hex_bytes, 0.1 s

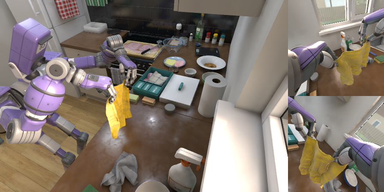R -158 446 506, 26 97 3, 97 -26 2, 0, tips 13 46 123, 22 50 125, 2 49 126, -12 47 122. L -109 479 643, -11 87 -48, -81 20 55, 0, tips 13 -45 124, 22 -50 126, 4 -49 125, -13 -47 122. Base. Camera 754, -3 66 75, 100 5 0

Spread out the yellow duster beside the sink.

8148238237F280B8BFFFF8008008008008008008008008008008008007CB7C87C38357947C5FFF800800800800800800800800800800800800800800800
